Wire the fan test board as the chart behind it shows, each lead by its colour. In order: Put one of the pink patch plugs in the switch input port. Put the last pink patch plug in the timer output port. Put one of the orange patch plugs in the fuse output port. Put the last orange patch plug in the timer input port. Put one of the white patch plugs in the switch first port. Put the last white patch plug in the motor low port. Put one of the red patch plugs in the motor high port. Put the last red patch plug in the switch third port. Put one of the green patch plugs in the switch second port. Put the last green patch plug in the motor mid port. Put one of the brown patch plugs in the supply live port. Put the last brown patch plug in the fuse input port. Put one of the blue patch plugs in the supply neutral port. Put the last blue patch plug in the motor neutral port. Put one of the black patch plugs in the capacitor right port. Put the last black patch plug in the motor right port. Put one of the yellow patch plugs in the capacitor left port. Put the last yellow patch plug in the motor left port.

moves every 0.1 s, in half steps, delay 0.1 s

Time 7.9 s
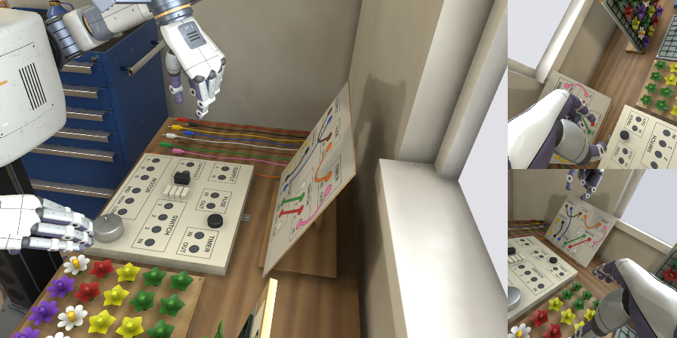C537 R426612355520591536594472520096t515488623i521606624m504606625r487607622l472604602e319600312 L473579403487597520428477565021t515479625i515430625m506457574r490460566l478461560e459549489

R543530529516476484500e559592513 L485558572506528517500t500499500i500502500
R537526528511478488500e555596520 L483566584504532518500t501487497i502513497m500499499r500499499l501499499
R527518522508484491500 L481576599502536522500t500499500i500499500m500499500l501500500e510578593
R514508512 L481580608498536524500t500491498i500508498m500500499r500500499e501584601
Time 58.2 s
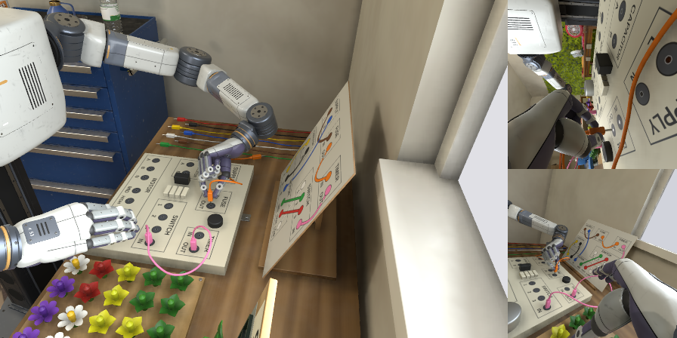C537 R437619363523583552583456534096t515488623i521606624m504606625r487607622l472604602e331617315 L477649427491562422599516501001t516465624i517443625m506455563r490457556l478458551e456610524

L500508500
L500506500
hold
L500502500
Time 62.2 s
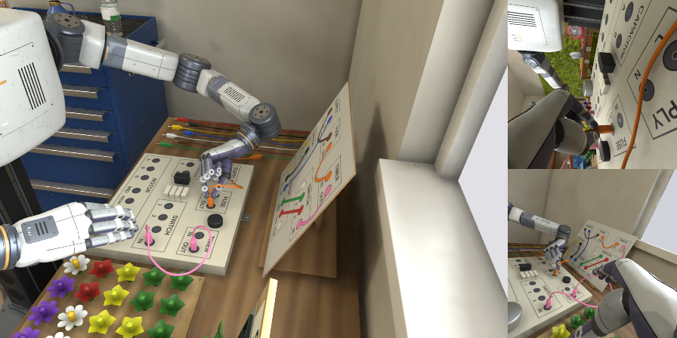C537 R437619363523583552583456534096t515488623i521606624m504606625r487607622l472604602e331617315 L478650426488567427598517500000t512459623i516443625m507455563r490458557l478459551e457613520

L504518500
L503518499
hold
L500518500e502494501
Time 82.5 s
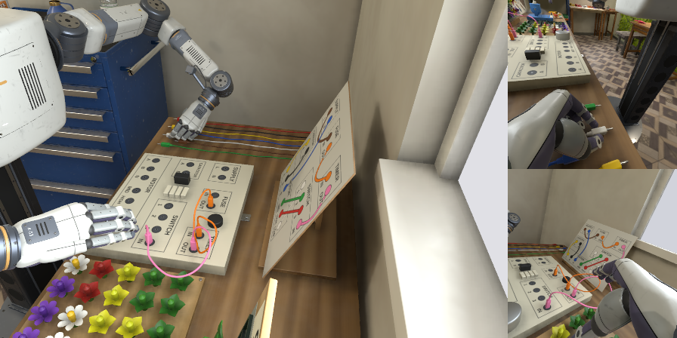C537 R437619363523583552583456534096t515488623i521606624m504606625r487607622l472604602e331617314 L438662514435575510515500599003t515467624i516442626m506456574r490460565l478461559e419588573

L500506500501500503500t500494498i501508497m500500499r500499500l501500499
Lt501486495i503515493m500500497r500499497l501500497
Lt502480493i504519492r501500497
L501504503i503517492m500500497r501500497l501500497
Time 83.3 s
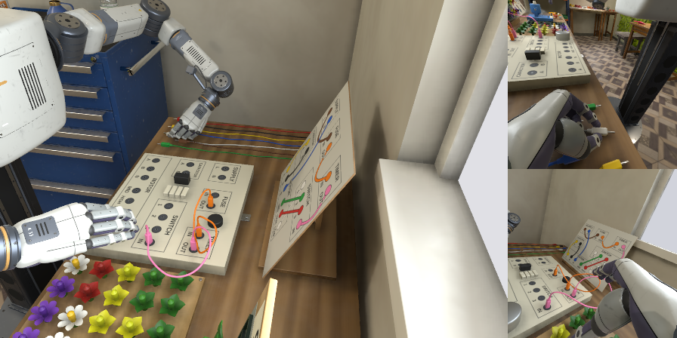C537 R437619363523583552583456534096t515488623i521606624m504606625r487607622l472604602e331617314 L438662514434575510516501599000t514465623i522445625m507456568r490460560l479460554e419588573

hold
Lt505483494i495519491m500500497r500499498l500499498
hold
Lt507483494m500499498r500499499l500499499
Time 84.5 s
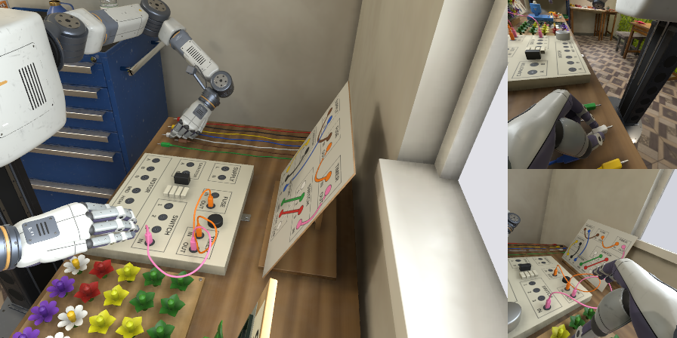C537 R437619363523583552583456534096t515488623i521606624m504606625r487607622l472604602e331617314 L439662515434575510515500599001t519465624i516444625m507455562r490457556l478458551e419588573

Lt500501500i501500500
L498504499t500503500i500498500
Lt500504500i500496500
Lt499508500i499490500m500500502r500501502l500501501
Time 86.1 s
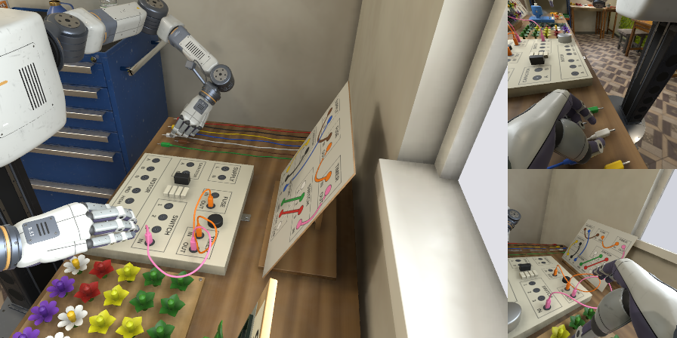C537 R437619363523583552583456534096t515488623i521606624m504606625r487607622l472604602e331617314 L441658514439578510515500599014t516474624i515433626m507457574r490459570l479461559e418587574

L523484497497500485500
L514490499499500490500
L505496498
hold
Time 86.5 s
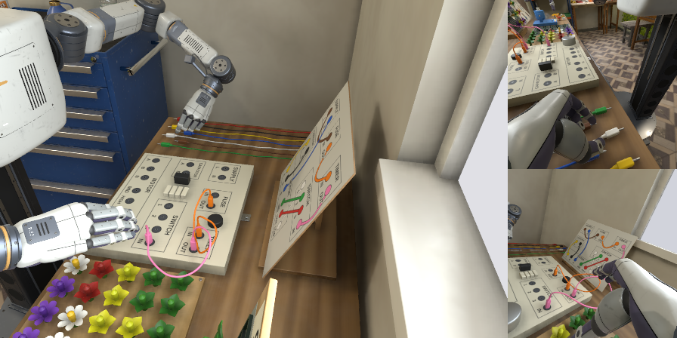C537 R437619363523583552583456534096t515488623i521606624m504606625r487607622l472604602e331617314 L445655514446584508515500599014t516474624i515433626m507457574r490459566l479461559e416585575

hold
hold
L495506502500498504500
L486510504501496510500
L477518508502494517500
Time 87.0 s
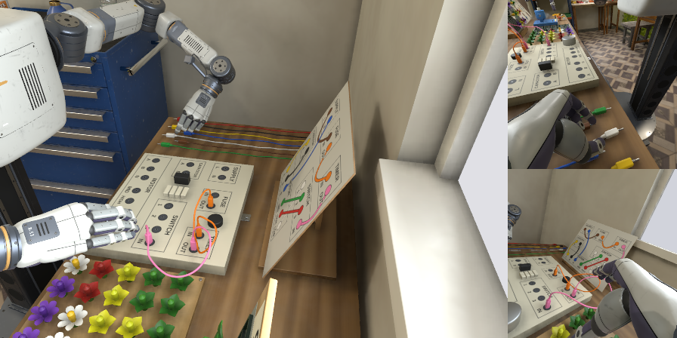C537 R437619363523583552583456534096t515488623i521606624m504606625r487607622l472604602e331617314 L444656514445583508514500599014t516474624i515433626m507457574r490459566l479461559e416585575

L473524508502492522500
L475528507502492517500
L484526505501496510500
L492518502500498504500
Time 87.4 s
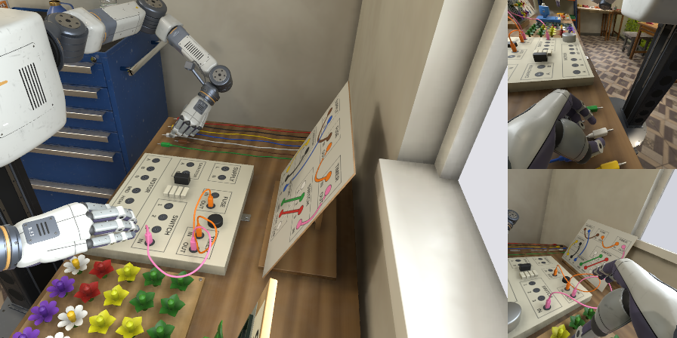C537 R437619363523583552583456534096t515488623i521606624m504606625r487607622l472604602e331617314 L439660515435575506509500600014t516474624i515433626m507457574r490459566l479461559e416586575

L497512501t499495500i500506500
L500508500
L500506500i501506500
Lt500496500i501506500
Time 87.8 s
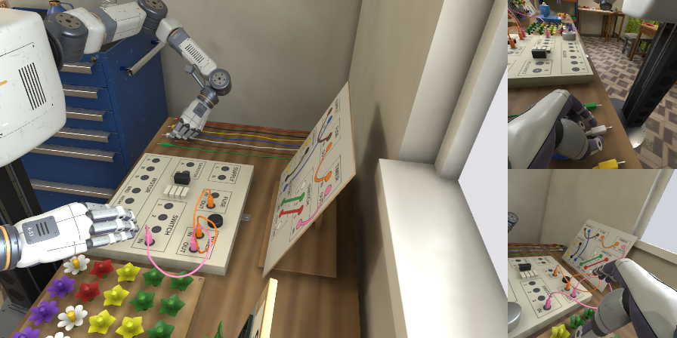C537 R437619363523583552583456534096t515488623i521606624m504606625r487607622l472604602e331617314 L438662515434575505509501600007t515470624i515438626m507457574r490460566l479461559e417587574

L499506502t500496500i500506500
Lt500496500i500506500
Lt500499500i500502499
L498506499t500493498i502509497r500500499
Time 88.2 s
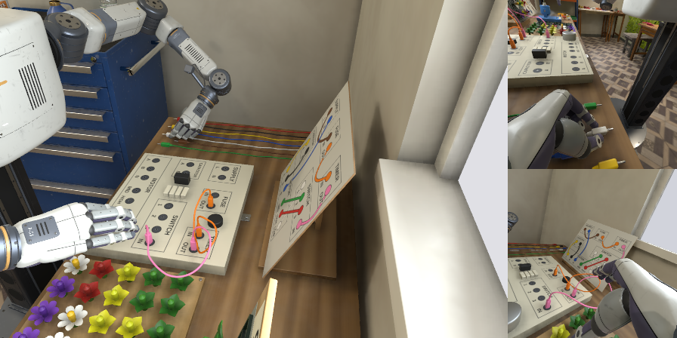C537 R437619363523583552583456534096t515488623i521606624m504606625r487607622l472604602e331617315 L438662515434575505509501600002t516467625i516443627m507457574r490460566l479461559e417587574

Lt501486495i503516493m500500497r500500497l500500497
Lt501480492i504520491l501500497
L500502500t502473488i505527486m500500497r500500497
L500494500501500498500t502471487i506528486m500500497r500500497l501499498
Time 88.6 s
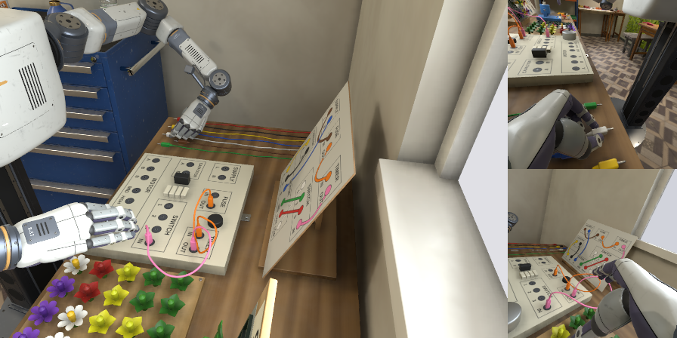C537 R437619363523583552583456534096t515488623i521606624m504606625r487607622l472604602e331617315 L438663515434575506509500600001t517466624i516445625m507456571r490460563l479461557e417587574

L503480499499500493500t502471487i506528485m500500497l500500498
L509460500499500486500t501478492i504522490m500500497r500500497l500500498
L513434501497500477500t500487496i503514494m500500497l500500498
L514410499497500473500i502514495m500500497r500499497l500499498
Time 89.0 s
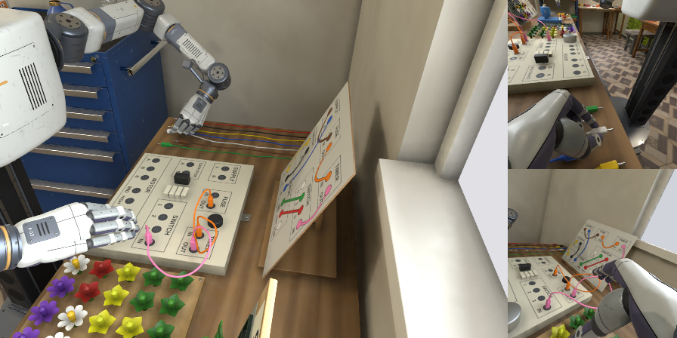C537 R437619363523583552583456534096t515488623i521606624m504606625r487607622l472604602e331617314 L440657515439579505509500600000t515466624i517445625m507456567r490460560l479460554e415585575

L508390498496500470500t501487496m500500497l500499498
L498378499498500471500i502513495m500500497l500499498
L490370501500500472500m500499498r500499499e427480519
L483368502498500476500t503483494i503516493l500499499
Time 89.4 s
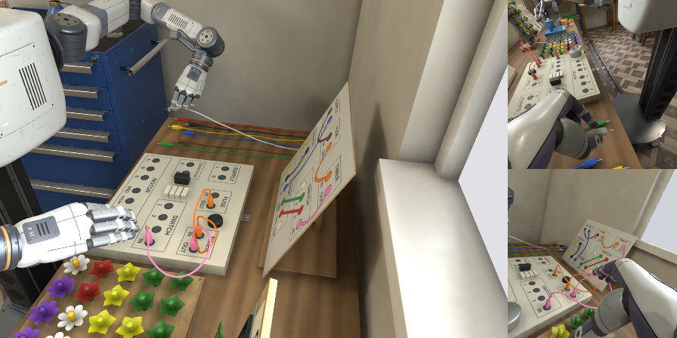C537 R437619363523583552583456534096t515488623i521606624m504606625r487607622l472604602e331617314 L441635515457590504509500600001t514466624i517445626m507456564r490459557l478459552e403578580

L478368502498500478500t503480493i502519492r499499499
L477366501497500480500t504477491i503522490r499499499
L479376493497502480500t504475490i501525488
L485392482497510477500t507473488i499527485r500499499
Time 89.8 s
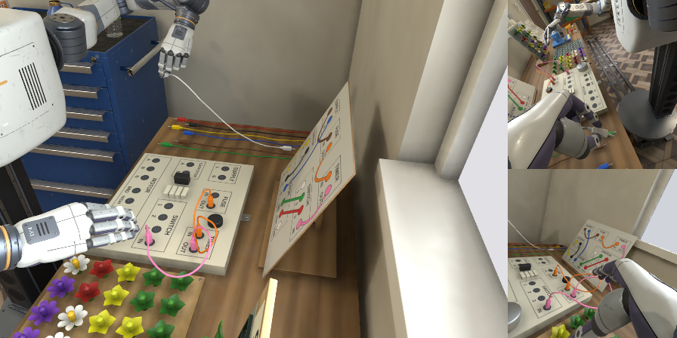C537 R437619363523583552583456534096t515488623i521606624m504606625r487607622l472604602e331617315 L438608515473596502509500600000t512465623i520445626m507455563r490458556l478458551e391577582

L492420461494522474500t509472487i504529484
L500456434492534470500
L508490408489548466500
L514518389484558463500
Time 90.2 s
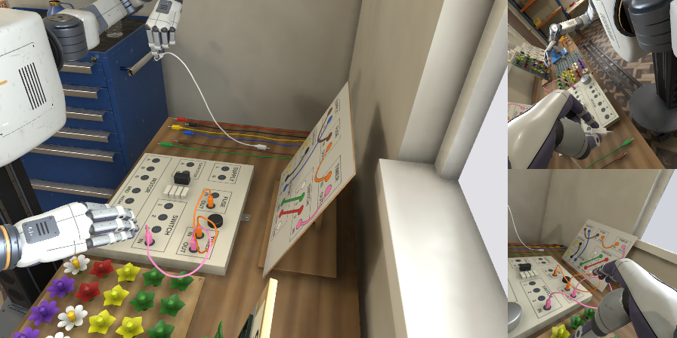C537 R437619363523583552583456534096t515488623i521606624m504606625r487607622l472604602e331617314 L437594506493600501526501596000t514465624i517445626m507455563r490457556l478458551e396578581

L516532381479564463500
L518540377476566466500
L520540378472568468500
L524540380468568471500e603520443
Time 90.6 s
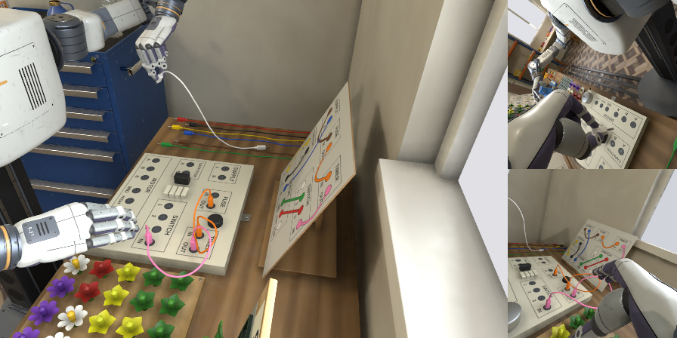C537 R437619363523583552583456534096t515488623i521606624m504606625r487607622l472604602e331617314 L441600481516598485566501575000t516465624i516445626m507455563r490457556l478458551e417580574

L524540380464566475500e595524436
L525540381462566478500
L528542380459566484500
L531542380457566487500t502475489i505526487
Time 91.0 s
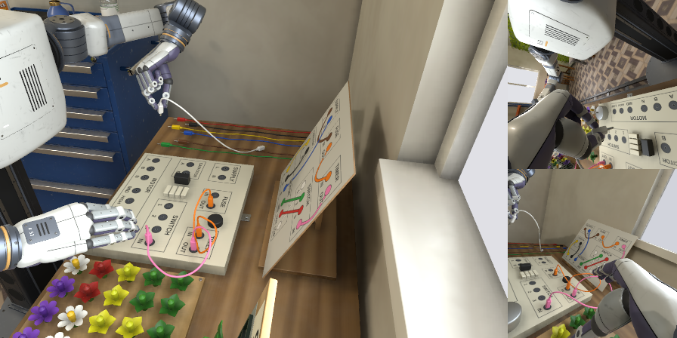C537 R437619363522583552583456534096t515488623i521606624m504606625r487607622l472604602e332617314 L446608455516587453593502536000t517465624i516445626m507455563r490457556l478458551e438585560

L528548385458562493500t502477491i505523489m500499499
L524554399463554496500t502476490i505525488
L519566421471542498500t502473488i506527485
L513578448480530498500t501474489i505526487e516548443
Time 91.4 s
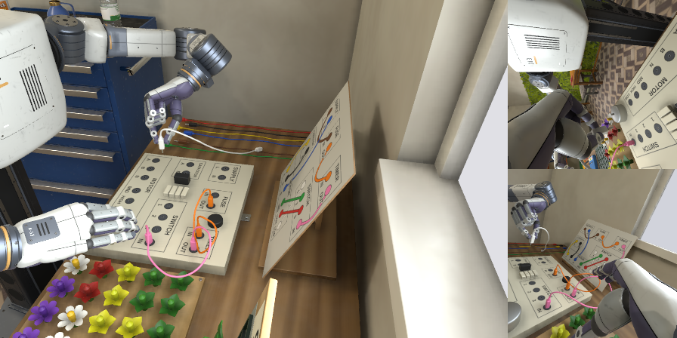C537 R437619363522583552583456534096t515488623i521606624m504606625r487607622l472604602e332617314 L450618432494570429600502494001t518465624i516445626m507454562r490457556l478458551e453598539

L507588472489518499500t500482494i503518492r500499499
L501594489t500486496i503515494
L499592497t500487496i502513495
L500576500t501485495i503515494
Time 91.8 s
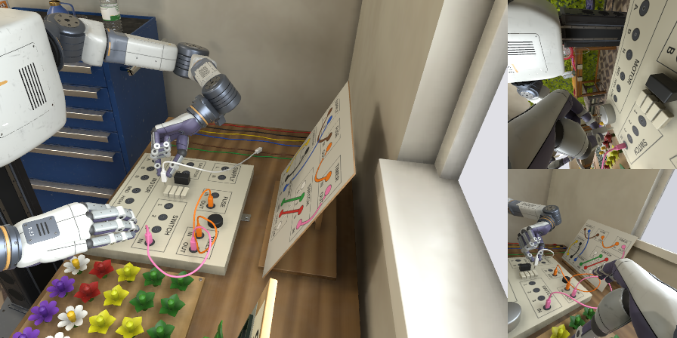C537 R437619363523583552583456534096t515488623i521606624m504606625r487607622l472604602e331617314 L451636426486565425599501483002t517466624i516445625m507454562r490457555l478458551e455608530

L500556500t500486496i502513495e492518502
L500536500e496508503
L502518501
hold
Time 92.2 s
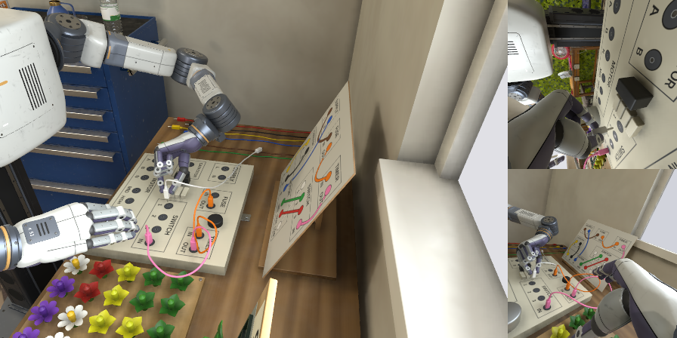C537 R437619363523583552583456534096t515488623i521606624m504606625r487607622l472604602e331617314 L451646426487565425599501483002t516466624i516445625m507454562r490457555l478458551e453613530

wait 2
L498504499501500498500
L497508498502500497500
L497512498
L498512499
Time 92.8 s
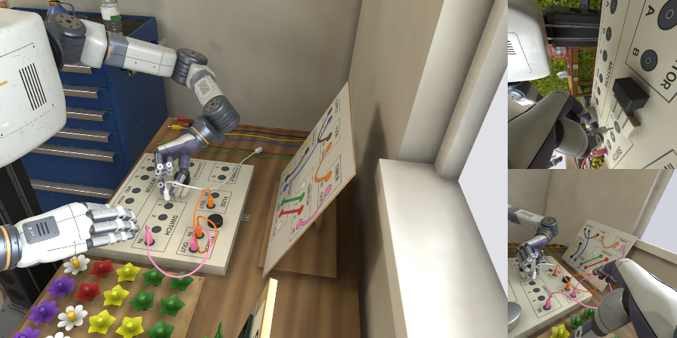C537 R437619363523583552583456534096t515488623i521606624m504606625r487607622l472604602e331617314 L451647426488566425599500483002t516466624i516445625m507454562r490457555l478458551e453613530

L500512500
L500510500
hold
hold
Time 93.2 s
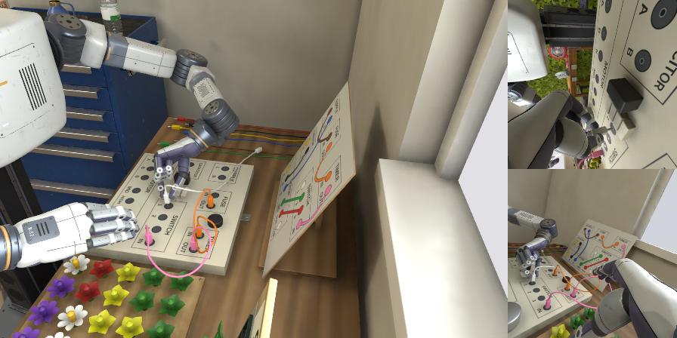C537 R437619363523583552583456534096t515488623i521606624m504606625r487607622l472604602e331617314 L451649426488566426599499483002t516466624i516445625m507454562r490457555l478458551e452614530

hold
L502506501501500503500
L502510501502500505500
L503512499501500510500t502484494i503515494r500500501
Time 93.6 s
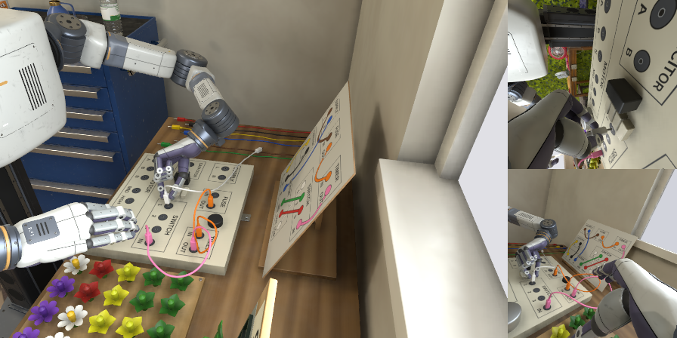C537 R437619363523583552583456534096t515488623i521606624m504606625r487607622l472604602e331617314 L451650426488566426599500483002t515466624i516445625m507454562r490457555l478458551e452614530

L503514499502500513500t503481493i503518493
L503516499505500516500t505479492i504521491
L503514499505500516500t505476491i505524489
L501512498503500511500t506475489i506527486
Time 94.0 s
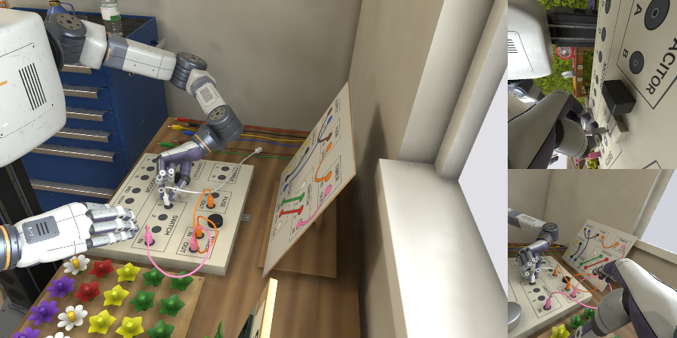C537 R437619363523583552583456534096t515488623i521606624m504606625r487607622l472604602e331617314 L451651426482565427598508483001t513465624i516444626m507454562r490457556l478458551e452616528

Lt507472487i506530484
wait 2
L500504500500500500500t504486495i503516494
L498500499t500501500i499500500
L499492497501500503500t500502500i499498500
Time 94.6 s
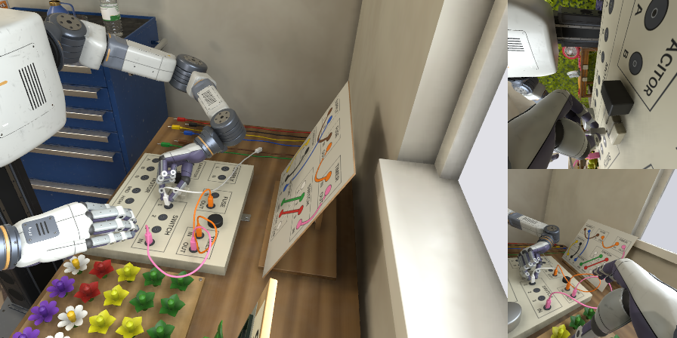C537 R437619363523583552583456534096t515488623i521606624m504606625r487607622l472604602e331617314 L451652426479565427598513483000t513465623i517444626m507454562r490457556l478458551e452617527

L500484496504500505500t500503500i499496500
L501478494507500504500t500502500
L501478494507502504500t502499500i500502499m499502512r500503510l501503509e511482488
L503484495505502503500t503493499i501508497m499502511r500503509l501503508
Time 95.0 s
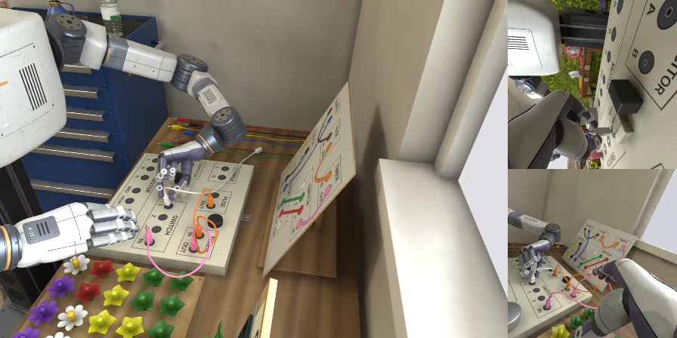C537 R437619363523583552583456534096t515488623i521606624m504606625r487607622l472604602e331617314 L451649426478566429597516484006t513468623i516441626m507454562r490457556l478458551e453616526

L502490497503500502500t503487497i502513495m500501505r500501504l501501503
L500498500t501501500i500499500m500500503r500500502l500500502
L500502500t501496499i501504499m500500501r500500501l500499500
Lt502489496i502511496m500500498r500500498l500499498
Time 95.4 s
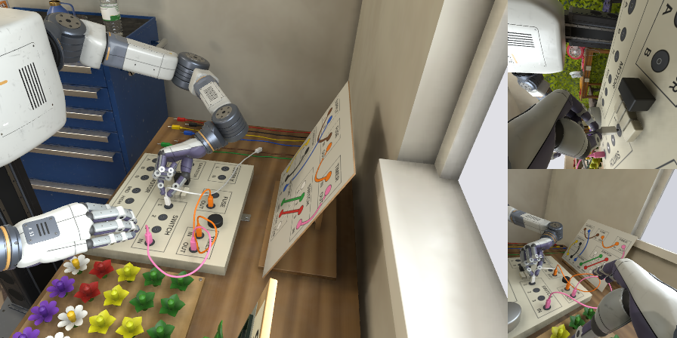C537 R437619363523583552583456534096t515488623i521606624m504606625r487607622l472604602e331617315 L451647425476568431597518484000t515464623i517446624m506457572r490459564l479461558e455614525

L500504500t502484495i503516494
L502506501t502485495m500500497
L502508501t502485495m500500497r500500497l501499498
L502510501t502485495i500516493m500500497l501499498
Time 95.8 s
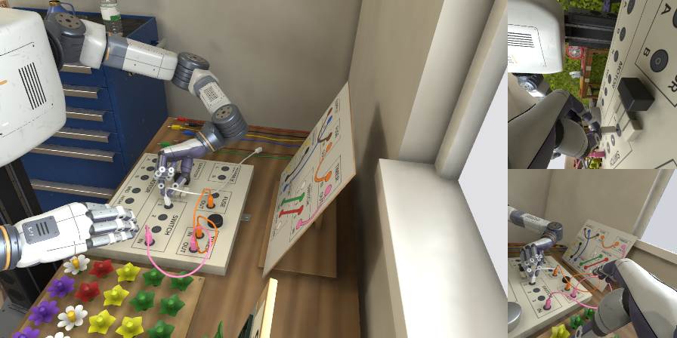C537 R437619363523583552583456534096t515488623i521606624m504606625r487607622l472604602e331617315 L451647425476568430597517484000t515462623i519448624m506457570r490459562l479460556e454614525

L504512500m500500497r500500497l500499498
L506518501i497514494m500500497r500499497l500500498
L510524499t501488496i493507497m500500497l500500498
L508520498t502493498i495503498m500499499
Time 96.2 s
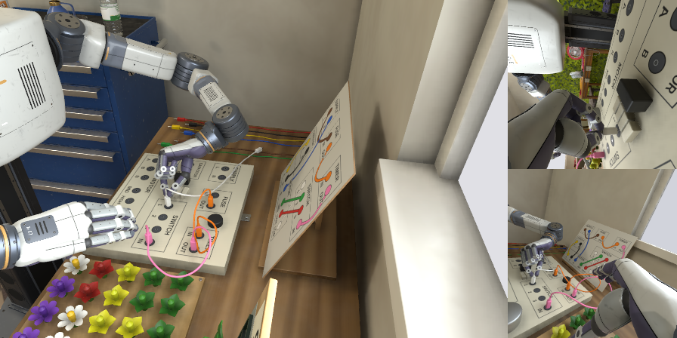C537 R437619363523583552583456534096t515488623i521606624m504606625r487607622l472604602e331617315 L451648426476568430597518483000t514463623i523451624m506456566r490459559l479459553e454615525

L506516497t503497500i500504499m500499501r499500501l500500501
L504516493m500500503r500500502l500501502
L504516493
L504518493m500500503r500500502l501501502
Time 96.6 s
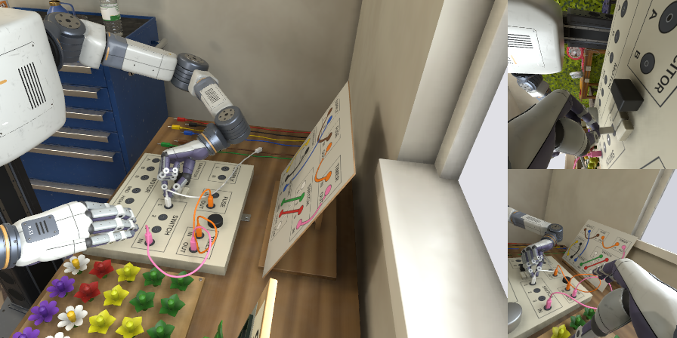C537 R437619363523583552583456534096t515488623i521606624m504606625r487607622l472604602e331617315 L452649426476568430597518483000t513459623i517447625m506456566r490459559l478459553e454615525

L503518490
L500518491
L498518492
hold
hold
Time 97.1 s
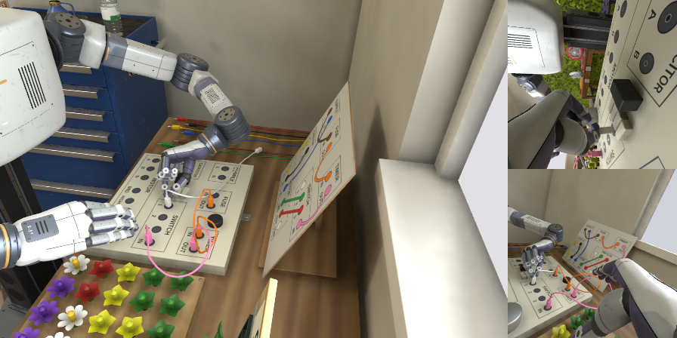C537 R437619363523583551583456534096t515488623i521606624m504606625r487607622l472604602e331617315 L452649426476567430597517483000t513459623i517447625m506456569r490459561l479460555e454615525

hold
hold
L499520493
hold
L498520492
L498522492
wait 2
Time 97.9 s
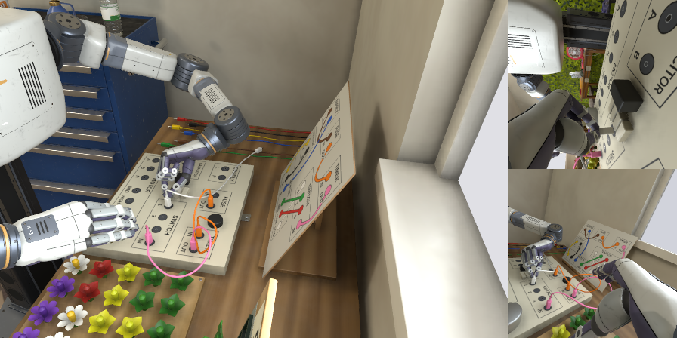C537 R437619363523583551583456534096t515488623i521606624m504606625r487607622l472604602e331617315 L452649426476567430597517483000t513459623i517448625m506456569r490459561l479460555e454615525

L499520493i501505499m500501501r500500501l500500501
L499516493t503504501i500498500m500501503r500500502l500500502
L498512495t502510501i499491500m500500504r500501504l500501504
L500504496t502508501m500500504r500502503l500501503
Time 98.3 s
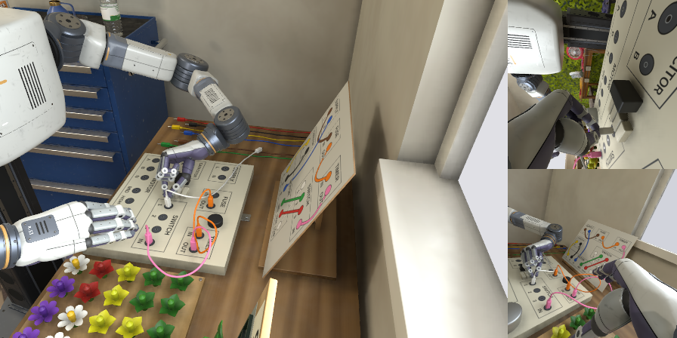C537 R437619363523583552583456534096t515488623i521606624m504606625r487607622l472604602e331617315 L452649426476567430597517484000t513460623i517447625m506457571r490459562l479460557e454616525

L500492500503500499500t502516502i498486500r500501503l500500502
L502476505505500498500t503517503i499491501
L503458511512500495500t502511501i500495500e513466505
L505448516520500493500t500501500i500499500e519454499
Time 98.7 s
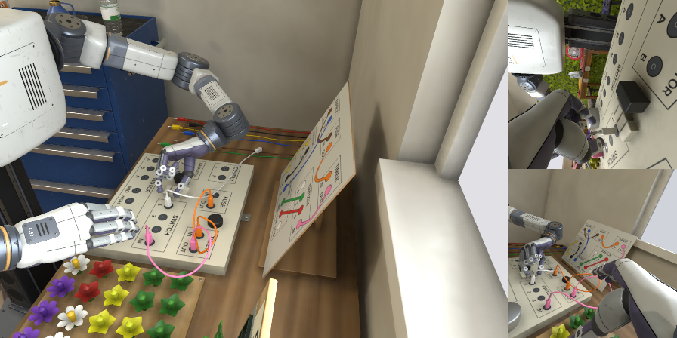C537 R437619363523583552583456534096t515488623i521606624m504606625r487607622l472604602e331617314 L452646427477570432597517484016t515475625i515433625m506457574r490460566l478461559e454614525

L508442518535500487500t500497500e525440489
L513444521547502485500t499497500e530434471
L527450529555506483500e531428460
L545460543558508482500e528428458
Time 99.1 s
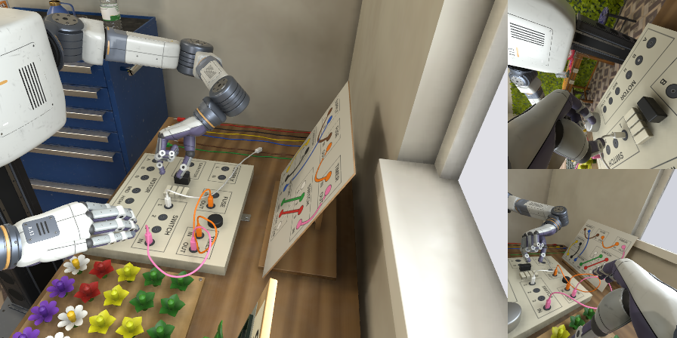C537 R437619363523583552583456534096t515488623i521606624m504606625r487607622l472604602e331617314 L455635432483587453598512487014t515474625i515433625m506457574r490460566l478461559e459603524

L564472561553512484500
L577482575547516485500e515436474
L586490585543520485500e512420479
L589496587543520485500e506408476
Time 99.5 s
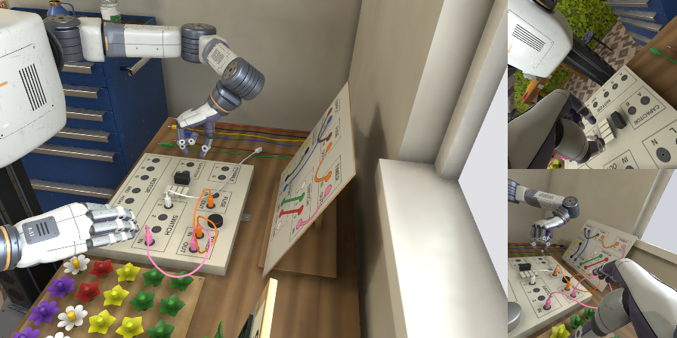C537 R437619363523583552583456534096t515488623i521606624m504606625r487607622l472604602e331617314 L468631446492599488598506481014t515474625i515433625m506457574r490460566l478461559e463590517

L590504589541520484500e504408468
L586516587539520483500e502422464
L584532584539522483500e499438456
L580546579538522482500e502466455
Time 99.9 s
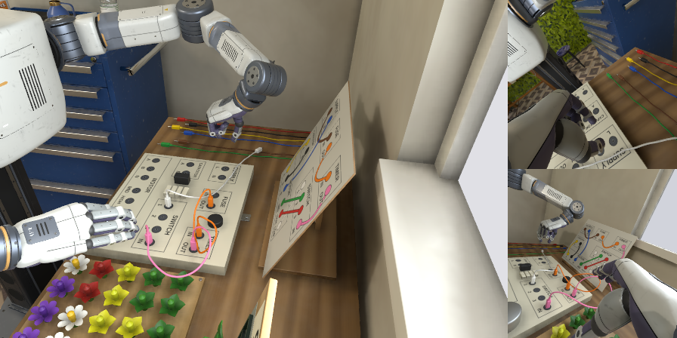C537 R437619363523583552583456534096t515488623i521606624m504606625r487607622l472604602e331617314 L487632465503599517595502469014t515474625i515433625m506457574r490460566l478461559e464572511

L567562569535518483500e504504463
L551570556528514486500e507528472
L533570539519510490500e506532476
L519564524513506493500e503534486
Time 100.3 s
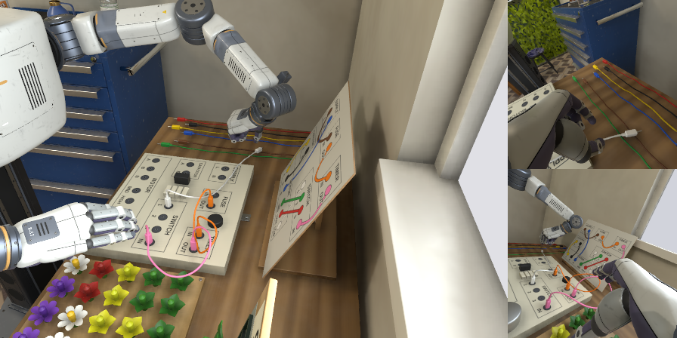C537 R437619363523583552583456534096t515488623i521606624m504606625r487607622l472604602e331617315 L500643479516591537591501459014t515474625i515433625m506457574r490460566l478461559e465570504

L508546514507504495500e504526489
L503528506504502497500
L501514503
hold
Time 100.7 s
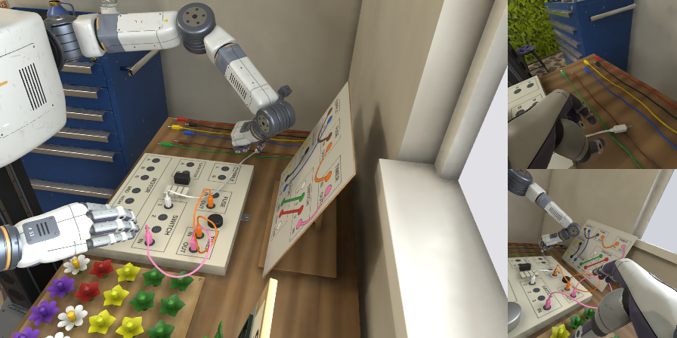C537 R437619363523583552583456534096t515488623i521606624m504606625r487607622l472604602e331617314 L502651482519589541590500457014t515474625i515433625m506457574r490460566l478461559e465576501

hold
L500500500
hold
L502500505504502497500
L503502515509508496500
L505508528517514491500
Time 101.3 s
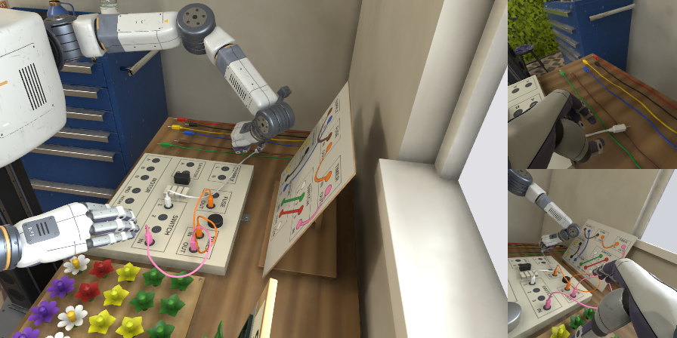C537 R437619363523583552583456534096t515488623i521606624m504606625r487607622l472604602e331617314 L502652483521588542590500456014t515474625i515433625m506457574r490460566l478461559e465576501

L509518542521518487500
L509526542520518488500
L507534532514512492500
L506536517
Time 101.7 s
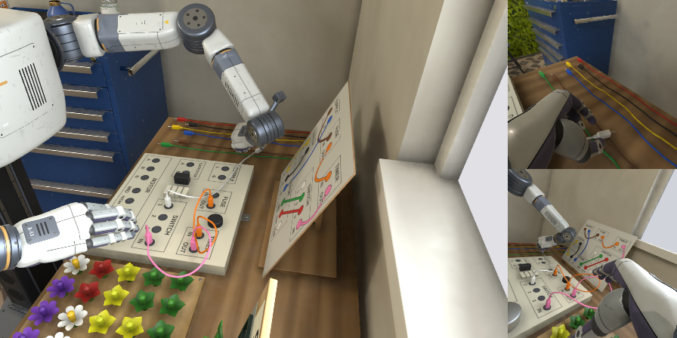C537 R437619363523583552583456534096t515488623i521606624m504606625r487607622l472604602e331617314 L504655490532580550584500446014t515474625i515433625m506457574r490460566l478461559e465576502

L504532509503502499500
L503522504
L502512501
L500508500t500495500i500504500
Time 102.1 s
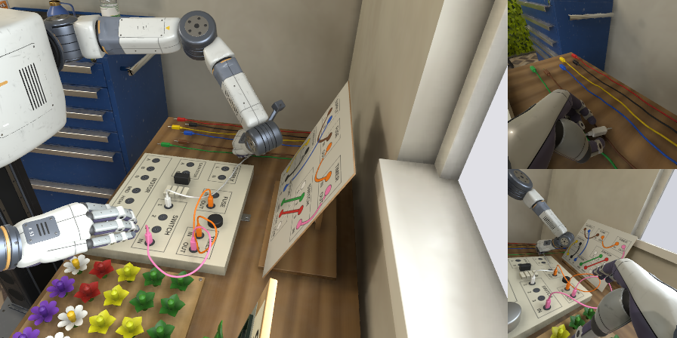C537 R437619363523583552583456534096t515488623i521606624m504606625r487607622l472604602e331617314 L505661492534579551583500445014t515474625i515433625m506457574r490460566l478461559e466580501

L500506500
L500504500t500495500i500504500
L500504500t500495500i500504500
Lt500495500i500504500
